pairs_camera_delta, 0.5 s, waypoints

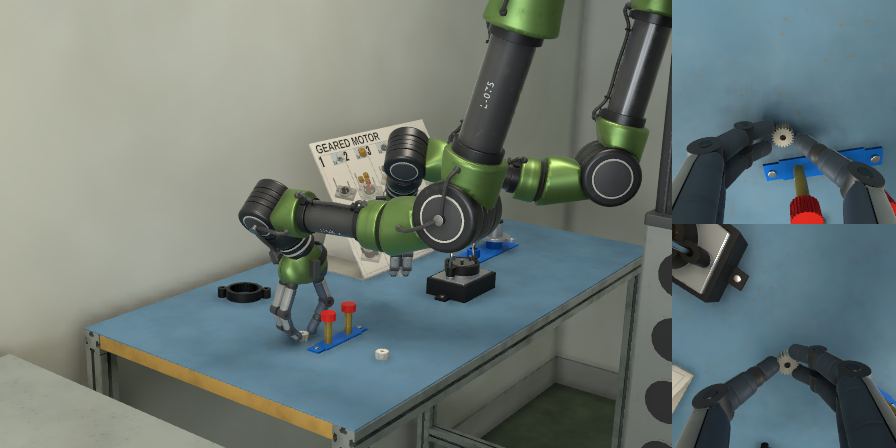R 117 77 1800, -1 96 26, 3 26 -96, 9, tips 0 -13 145, 12 13 146, -12 14 147. L -57 180 1671, -1 96 27, 81 -15 57, 21, tips 0 19 144, 12 -18 146, -12 -19 146. Base. Camera 646, 1 -96 -27

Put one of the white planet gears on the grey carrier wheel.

R: position x=+77 y=-65 z=+67 rotation rx=-0.9 ry=-13.6 rz=-3.8 grip=-9 thumb thumb_x=+0 thumb_y=+11 thumb_z=-5 index index_x=+0 index_y=-10 index_z=-4 middle middle_x=+0 middle_y=-11 middle_z=-4 | L: position x=+1 y=+6 z=+2 rotation rx=+0.1 ry=+0.0 rz=+0.1 grip=-20 thumb thumb_x=+0 thumb_y=-6 thumb_z=+1 index index_x=+0 index_y=+6 index_z=+1 middle middle_x=+0 middle_y=+8 middle_z=+1 | base forward=+0 left=+0 turn_left=+0.0
